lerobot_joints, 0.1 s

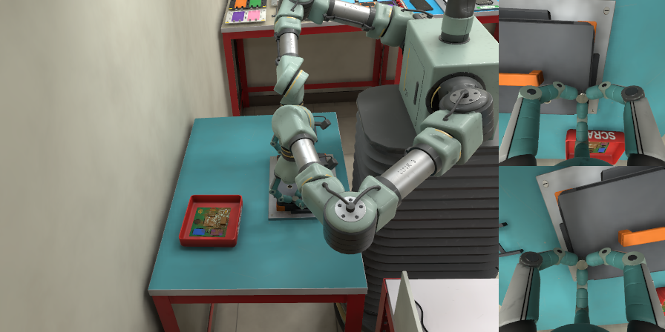R joints 110 8 -116 108 -97 74 -158, 411 14 34, 0 0 -100, 65 76 0, 15, tips 0 -15 133, 13 8 132, -14 8 132. L joints 75 46 -72 124 -140 127 153, 410 205 34, 0 0 -100, -54 84 0, 15, tips 0 16 133, 14 -8 133, -14 -7 133. Torso joints 254. Base. Camera 403 1055 825, 10 -78 -62, -99 -6 -9
{"right_j1.pos": 110.5, "right_j2.pos": 7.5, "right_j3.pos": -116.3, "right_j4.pos": 107.8, "right_j5.pos": -96.5, "right_j6.pos": 73.6, "right_j7.pos": -157.5, "right_grip.pos": 11, "right_thumb_x.pos": 0.0, "right_thumb_y.pos": -15.3, "right_thumb_z.pos": 132.8, "right_index_x.pos": 13.5, "right_index_y.pos": 8.0, "right_index_z.pos": 132.3, "right_middle_x.pos": -13.9, "right_middle_y.pos": 8.5, "right_middle_z.pos": 132.5, "left_j1.pos": 75.2, "left_j2.pos": 46.3, "left_j3.pos": -71.7, "left_j4.pos": 123.6, "left_j5.pos": -139.8, "left_j6.pos": 127.0, "left_j7.pos": 152.8, "left_grip.pos": 11, "left_thumb_x.pos": 0.0, "left_thumb_y.pos": 15.7, "left_thumb_z.pos": 133.3, "left_index_x.pos": 13.6, "left_index_y.pos": -7.8, "left_index_z.pos": 132.7, "left_middle_x.pos": -13.7, "left_middle_y.pos": -7.4, "left_middle_z.pos": 133.2, "t1.pos": 254.0, "forward.pos": 0.0, "left.pos": 0.0, "turn_left.pos": 0.0}

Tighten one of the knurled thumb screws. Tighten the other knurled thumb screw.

{"right_j1.pos": 110.0, "right_j2.pos": 7.7, "right_j3.pos": -115.8, "right_j4.pos": 107.7, "right_j5.pos": -97.1, "right_j6.pos": 74.4, "right_j7.pos": -142.7, "right_grip.pos": 0, "right_thumb_x.pos": 0.0, "right_thumb_y.pos": -10.3, "right_thumb_z.pos": 127.8, "right_index_x.pos": 5.5, "right_index_y.pos": 3.0, "right_index_z.pos": 126.3, "right_middle_x.pos": -5.8, "right_middle_y.pos": 3.5, "right_middle_z.pos": 126.5, "left_j1.pos": 77.2, "left_j2.pos": 46.8, "left_j3.pos": -74.5, "left_j4.pos": 123.6, "left_j5.pos": -137.3, "left_j6.pos": 123.8, "left_j7.pos": 139.3, "left_grip.pos": 0, "left_thumb_x.pos": 0.0, "left_thumb_y.pos": 9.7, "left_thumb_z.pos": 128.3, "left_index_x.pos": 6.6, "left_index_y.pos": -3.8, "left_index_z.pos": 126.7, "left_middle_x.pos": -5.7, "left_middle_y.pos": -3.4, "left_middle_z.pos": 126.2, "t1.pos": 254.0, "forward.pos": 0.1, "left.pos": 0.1, "turn_left.pos": 0.0}
